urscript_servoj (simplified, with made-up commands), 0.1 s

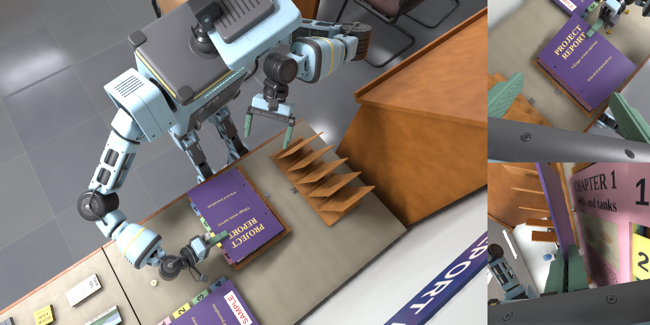R joints 34 60 -27 89 -41 68 -6, 442 -301 106, 15 95 -26, -3 -26 -96, 3. L joints 121 23 -72 123 -93 77 36, 375 -43 379, 30 -51 -81, -91 -41 -8, 110. Torso joints 458. Base. Camera 672 -401 1195, -32 28 -90, 69 72 -2
right: servoj([0.5875, 1.0531, -0.4645, 1.5479, -0.7218, 1.1810, -0.1013])
right: rq_move(249)
left: servoj([2.1189, 0.4080, -1.2501, 2.1400, -1.6300, 1.3398, 0.6351])
left: rq_move(0)
set_torso([0.458])
set_base([0.000, 0.000, 0.0000])

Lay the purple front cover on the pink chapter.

right: servoj([0.5850, 1.0342, -0.4732, 1.5613, -0.7313, 1.1503, -0.0953])
right: rq_move(255)
